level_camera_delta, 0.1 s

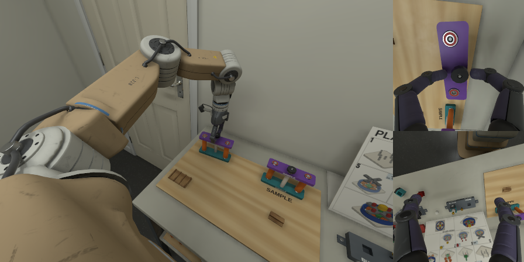R 387 240 -50, 0 100 0, -67 0 75, 126, tips 0 -74 146, 0 74 147. L 87 441 504, 0 100 1, 43 -1 90, 35, tips 0 26 130, 0 -26 131. Base. Head 48 39. Camera 549, 0 63 78, 100 0 0

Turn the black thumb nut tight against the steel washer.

R500500500 L500500500500445500499t500500500i500500499 B500500500
